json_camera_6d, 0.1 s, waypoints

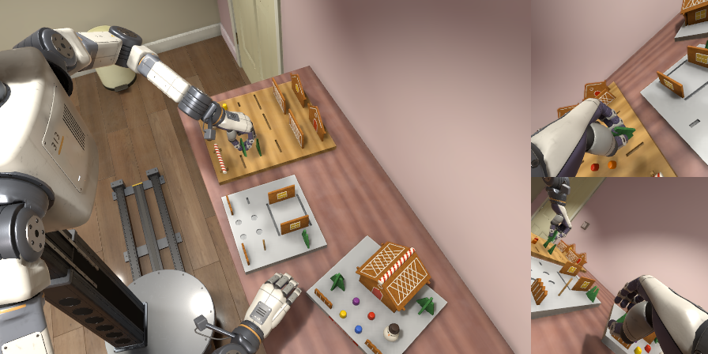R 36 269 988, 43 -3 90, 38 -90 -21, 30, tips 15 24 124, 21 69 126, 4 69 125, -12 70 122, -27 72 109. L -69 -93 1252, 7 60 80, -97 23 -9, 1, tips 15 -39 124, 21 -56 124, 5 -54 123, -10 -40 66, -22 -39 59. Base. Camera 1070, -7 -58 -81
{"right": {"position": [0.036, 0.269, 0.988], "rotation": [-0.820, -0.434, 0.373, 0.380, -0.900, -0.213], "gripper": 0.030, "thumb": [0.015, 0.024, 0.124], "index": [0.021, 0.069, 0.126], "middle": [0.004, 0.069, 0.125], "ring": [-0.012, 0.070, 0.122], "little": [-0.027, 0.072, 0.109]}, "left": {"position": [-0.069, -0.093, 1.252], "rotation": [0.239, 0.765, -0.598, -0.968, 0.233, -0.090], "gripper": 0.001, "thumb": [0.015, -0.039, 0.124], "index": [0.021, -0.056, 0.124], "middle": [0.005, -0.054, 0.123], "ring": [-0.010, -0.040, 0.066], "little": [-0.022, -0.039, 0.059]}, "base": [0.000, 0.000, 0.000]}

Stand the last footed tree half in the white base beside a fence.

{"right": {"position": [0.035, 0.269, 0.989], "rotation": [-0.820, -0.434, 0.373, 0.380, -0.900, -0.213], "gripper": 0.030, "thumb": [0.015, 0.024, 0.124], "index": [0.021, 0.069, 0.126], "middle": [0.004, 0.069, 0.125], "ring": [-0.012, 0.070, 0.122], "little": [-0.027, 0.072, 0.109]}, "left": {"position": [-0.060, -0.030, 1.205], "rotation": [0.274, 0.770, -0.576, -0.959, 0.264, -0.103], "gripper": 0.000, "thumb": [0.015, -0.050, 0.120], "index": [0.020, -0.051, 0.123], "middle": [0.005, -0.049, 0.120], "ring": [-0.010, -0.040, 0.066], "little": [-0.021, -0.039, 0.059]}, "base": [0.000, 0.000, 0.000]}
